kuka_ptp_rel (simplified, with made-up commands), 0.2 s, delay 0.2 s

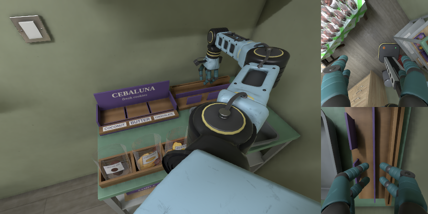R joints 86 108 -95 57 96 -83 -6, 181 -759 966, 0 0 -100, 70 -71 0, 22, tips 18 -19 131, 19 19 130, -19 19 131, -19 -19 131. L joints 155 75 -116 117 122 -115 135, 329 318 1221, 0 0 -100, 0 -100 0, 112, tips 19 66 131, 19 -66 131, -19 -66 131, -19 66 131. Torso joints 729. Base. Head -62 46. Camera 89 -73 1431, 33 -61 -72, -88 -47 0

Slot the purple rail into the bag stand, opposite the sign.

R: PTP_REL {A1 0.24, A2 -0.65, A3 -4.72, A4 -0.64, A5 2.53, A6 3.72, A7 -0.44}
R: GRIP(22.4)
